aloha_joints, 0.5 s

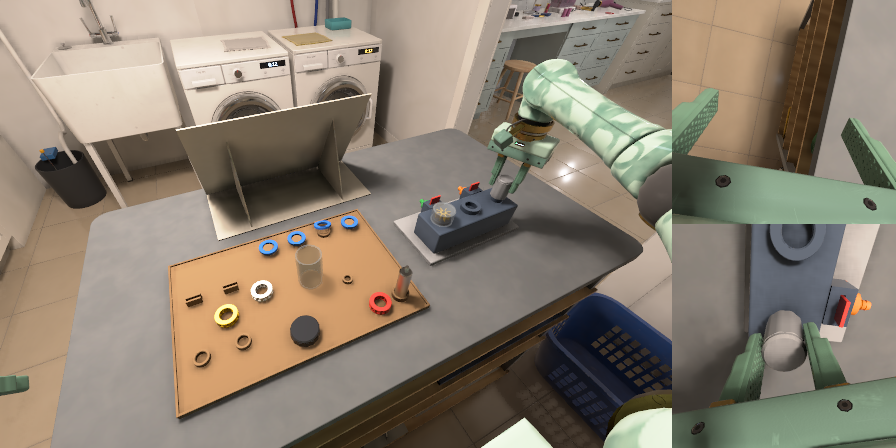R joints 73 64 -51 55 112 -118 -85, 498 -611 123, 0 -1 -100, 94 35 -1, 34. L joints 28 67 -26 121 80 -92 67, 476 363 80, 42 0 -91, 0 -100 0, 110. Torso joints 287. Base. Head -25 44. Camera 161 -35 526, 65 -30 -70, -42 -91 0
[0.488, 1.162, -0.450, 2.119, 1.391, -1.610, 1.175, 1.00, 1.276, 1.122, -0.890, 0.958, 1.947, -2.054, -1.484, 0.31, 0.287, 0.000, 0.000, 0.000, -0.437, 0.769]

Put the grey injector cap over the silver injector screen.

[0.491, 1.159, -0.452, 2.118, 1.391, -1.614, 1.177, 1.00, 1.259, 1.113, -0.891, 0.945, 1.922, -2.025, -1.504, 0.25, 0.287, 0.000, 0.000, 0.000, -0.437, 0.769]
